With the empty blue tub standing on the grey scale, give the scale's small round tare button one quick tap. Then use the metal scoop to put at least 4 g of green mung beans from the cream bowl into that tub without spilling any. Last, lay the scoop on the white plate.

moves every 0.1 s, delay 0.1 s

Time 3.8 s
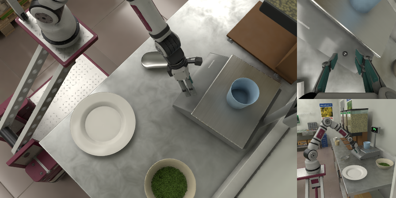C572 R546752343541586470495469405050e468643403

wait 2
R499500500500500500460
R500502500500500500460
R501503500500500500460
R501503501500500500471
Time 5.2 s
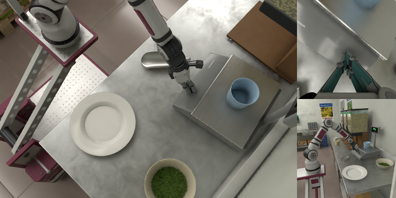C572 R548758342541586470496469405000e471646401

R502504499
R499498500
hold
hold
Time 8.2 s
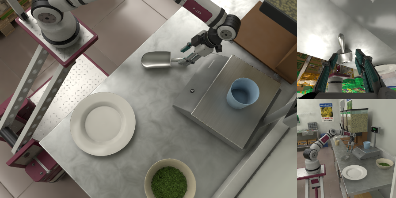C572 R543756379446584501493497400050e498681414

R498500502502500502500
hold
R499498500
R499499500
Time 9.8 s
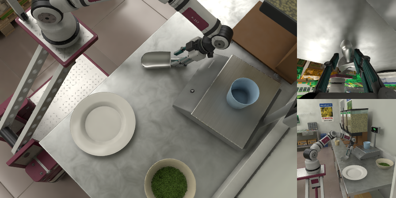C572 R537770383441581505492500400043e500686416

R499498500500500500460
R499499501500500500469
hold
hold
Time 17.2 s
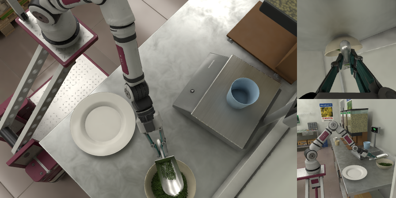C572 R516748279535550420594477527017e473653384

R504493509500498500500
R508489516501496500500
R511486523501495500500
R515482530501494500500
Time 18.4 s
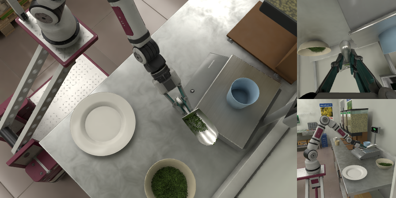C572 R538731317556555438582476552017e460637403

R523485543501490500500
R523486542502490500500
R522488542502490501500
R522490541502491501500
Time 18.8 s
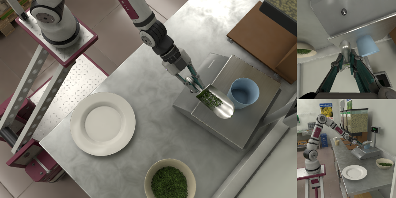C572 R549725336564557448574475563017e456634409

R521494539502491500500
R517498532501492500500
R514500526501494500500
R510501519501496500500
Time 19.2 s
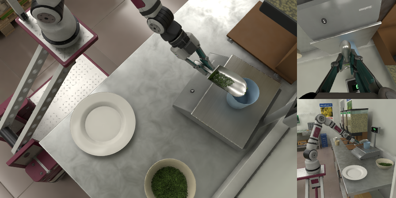C572 R557724351569559458565475571017e455633412

R505501513500497500500
R502501506
hold
R499498500
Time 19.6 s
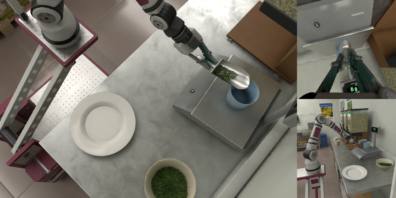C572 R560725356570560460563475573017e456634413

hold
hold
R499494498503500502500
R500490497506500506500
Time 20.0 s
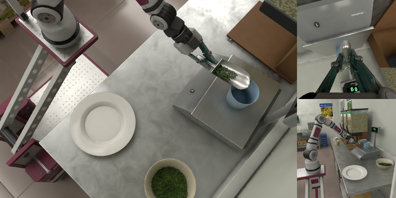C572 R560725356570560461563475573017e456634413

R501484496510500512500
R502479495513500516500
R502476494515500516500
R503477494517501515500
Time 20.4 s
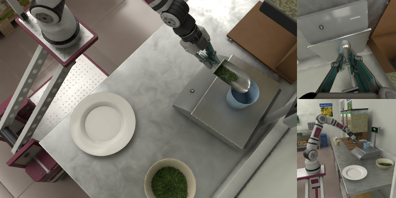C572 R561719354556578472568475569017e454633408

R504479494518502513500
R505481493520502509500
R506483492521503506500
R507485491521505505500
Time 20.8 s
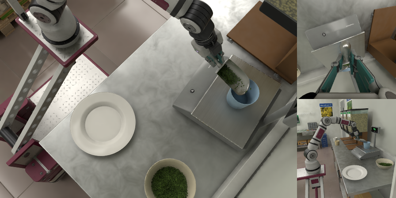C572 R563711352541591496575470559017e461639398

R507486491521506504500
R507487491521507502500
R506488492521508499500
R505490493520511497500
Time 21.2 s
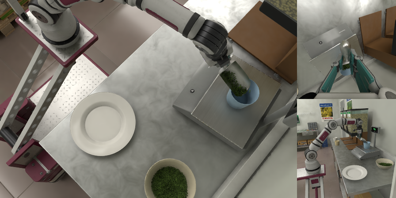C572 R567705348536591521582458540017e469650385

R504491493519513496500
R504492494519513495500
R503492494519514494500
R503491494519514494500
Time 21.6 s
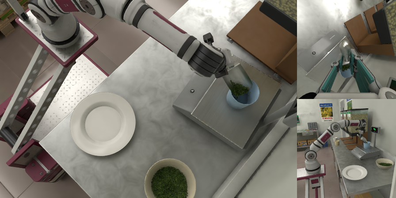C572 R569702345547579538583446510017e470655375

R502492494518516493500
R502494495518517492500
R501494497518519490500e477482496
R500496497517520489500
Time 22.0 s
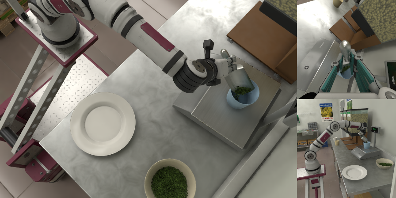C572 R571700342566561544575439474017e464652371

R499496498517520489500
R499497498516519490500
R498498498512515493500
R498498499508510495500
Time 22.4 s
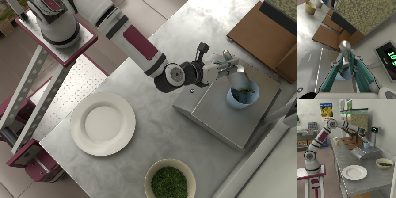C572 R571699341585540534552440439017e454645371

R499498500504505497500
hold
hold
hold
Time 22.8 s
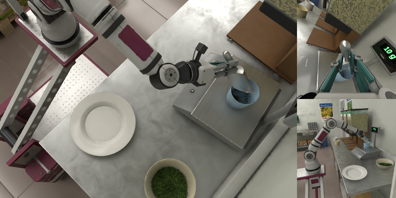C572 R571699341589535530546442433017e452643372

hold
hold
hold
hold
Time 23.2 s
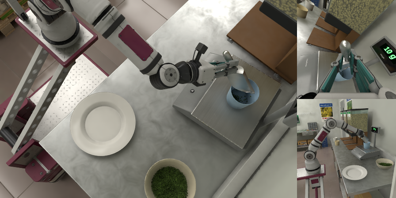C572 R571699341589535530546442433017e452643372

hold
R498493500
R496489500498499499500
R488487498495497498500
R479490496491494497500
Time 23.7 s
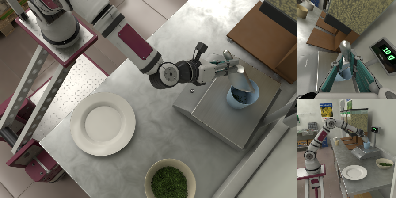C572 R570697341589535530546441434017e451642372

R467496494484490495500
R458504493479487494500
R451510490476486493500
R447514489474484492500
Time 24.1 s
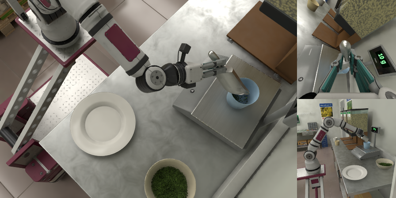C572 R558697338587537534549425455017e444639373

R446515489474483492500
R447516489474484493500
R447517489475485495500
R447518490477486498500
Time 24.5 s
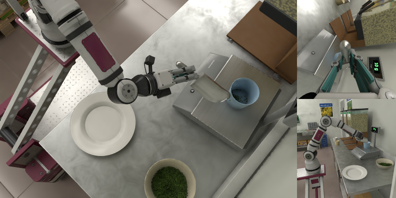C572 R535703334583541538545411499017e436636372

R447520489478488501500
R447521489479489502500
R448522489481490504500
R448522489481491505500
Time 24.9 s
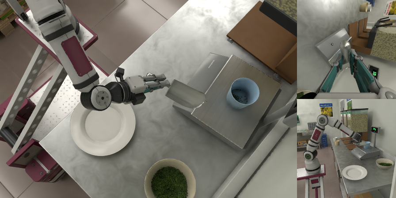C572 R512712329576553537541416536017e429633373

R448522489481492504500
R449522488481492504500e484495504
R450524488481492504500
R451526489482492503500
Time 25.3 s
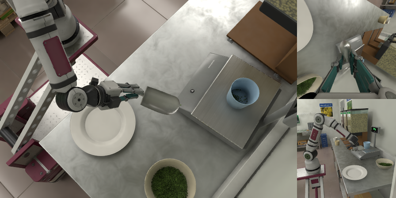C572 R490722325568567529540433562017e423631375

R452528490482493502500
R454529489482494502500
R454530489483494501500
R455530490483494501500
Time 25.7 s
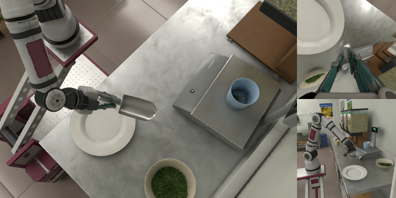C572 R470735320563576516534454582017e418630375

R455531490482495501500
R457531490483495501500
R459530490485495500500
R465529492486495500500
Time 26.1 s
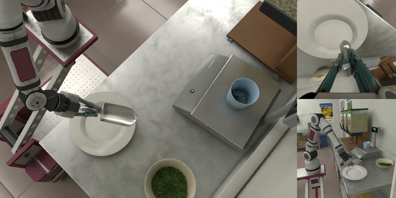C572 R450749316562579502527477593017e412632371

R475526495490497501500e484510482
R485521497494498501500e488510485
R492515498497499500500
R497509499
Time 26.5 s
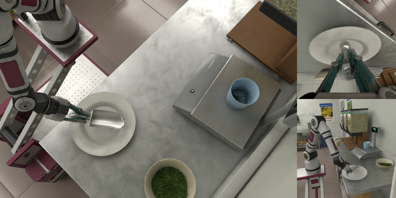C572 R439761313561579493522491597017e406636363

R499503500
hold
hold
hold
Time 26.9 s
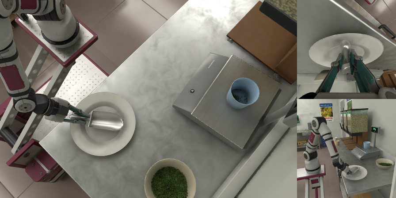C572 R438764313561579493522492597017e405638360

hold
hold
R500499500
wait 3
R500499500
R500501499
R500502499
R499502499
R499502500500501500500
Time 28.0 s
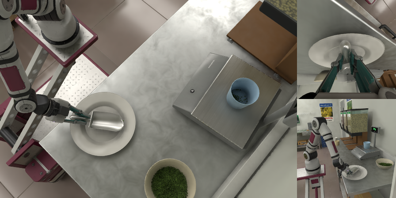C572 R439765313561579493522492597017e405638360

R500503500
R500503500
R500503499
R499503500
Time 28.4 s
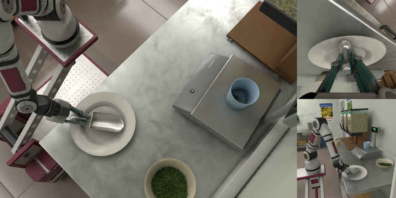C572 R439766313561579492523492597017e405639358

R499503500
R499499500
hold
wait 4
R500499500500500500522
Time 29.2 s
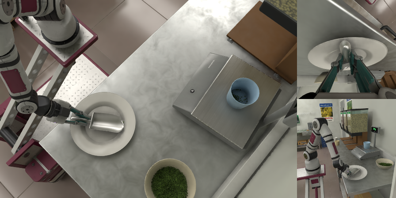C572 R438767313561579492523492597017e405640358

hold
hold
hold
R499498501500500500521
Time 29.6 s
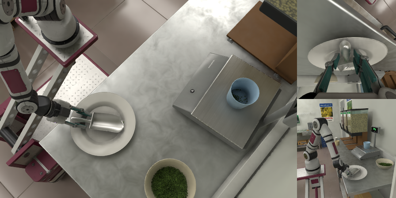C572 R439767313561579492523492597039e405640357

R498494501
R497489500
R496481500
R494473501500500500540
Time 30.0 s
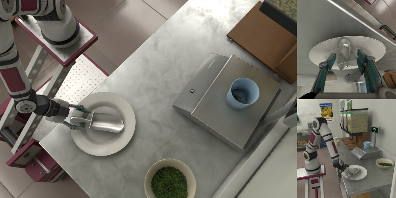C572 R438765313561579492523492597060e405639359

R491464502500500500540
R490458502500500500540
R489455502500500500526
R490456502
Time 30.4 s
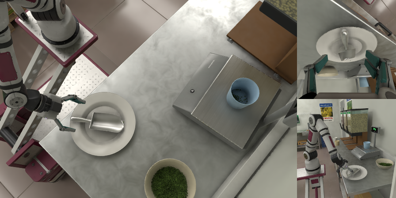C572 R435750313561579492523492597103e406631371

R492464501
R494477501
R497488500
hold
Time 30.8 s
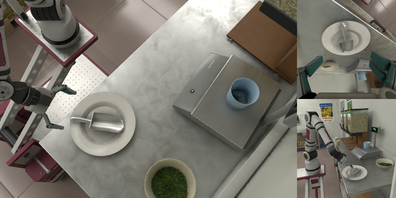C572 R431736314561579492523492597120e406627382

R500499500
hold
hold
hold
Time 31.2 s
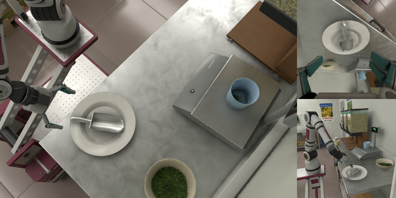C572 R431735314561579492523492597120e406626383

hold
hold
hold
hold
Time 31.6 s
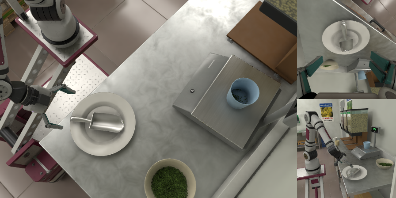C572 R431735314561579492523492597120e406626383

done
